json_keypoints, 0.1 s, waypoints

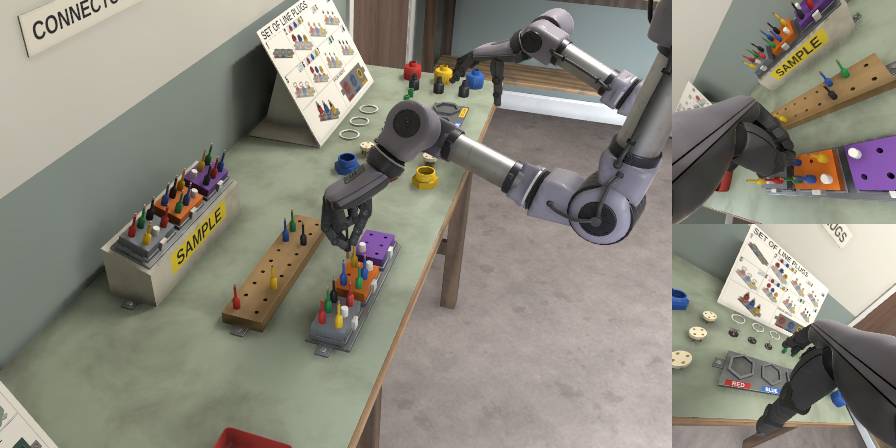R 514 -233 142, 23 0 -97, 97 -10 23, 96, tips 15 -12 123, 26 105 124, 5 106 125, -16 106 122, -40 102 103. L 456 381 102, -14 16 -98, -78 -62 1, 2, tips 15 -38 124, 21 -54 125, 5 -55 125, -12 -43 56, -28 -40 51. Base. Camera -78 1185 786, 47 -68 -56, -82 -57 0
{"right": {"points": [486.4, -233.0, 258.4, 457.6, -227.2, 128.5, 570.0, -238.3, 154.8], "thumb": [15.0, -12.1, 123.1], "index": [25.9, 105.4, 124.4], "middle": [5.0, 106.3, 125.3], "ring": [-16.1, 106.2, 121.7], "little": [-39.7, 102.0, 103.2]}, "left": {"points": [472.4, 361.6, 219.3, 447.5, 374.6, 102.1, 464.6, 388.0, 102.0], "thumb": [15.3, -38.1, 123.6], "index": [21.1, -54.3, 124.8], "middle": [5.0, -55.3, 125.3], "ring": [-11.8, -42.7, 55.6], "little": [-27.7, -40.0, 50.6]}, "base": [0.0, 0.0, 0.000]}

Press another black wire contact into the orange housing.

{"right": {"points": [486.8, -233.6, 258.1, 457.6, -227.2, 128.2, 570.1, -238.4, 154.1]}, "left": {"points": [469.4, 361.9, 198.5, 445.6, 375.4, 81.2, 461.0, 388.2, 81.3], "thumb": [17.3, -60.1, 113.6], "index": [20.1, -43.3, 119.8], "middle": [5.0, -42.3, 118.3], "ring": [-11.5, -41.6, 56.7], "little": [-27.1, -38.5, 51.8]}, "base": [-0.3, 0.6, 0.000]}
